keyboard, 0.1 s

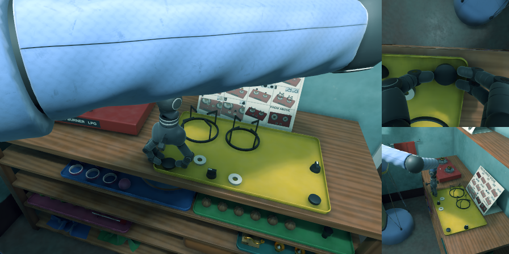R -46 659 635, -1 100 0, -96 0 29, 46, tips 0 -35 159, 15 33 160, -15 33 160. Base. Camera 677, 3 61 79, 100 -5 0

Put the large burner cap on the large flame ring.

> x5 thumb 0 3 0 index 0 -4 0 middle 0 -4 0
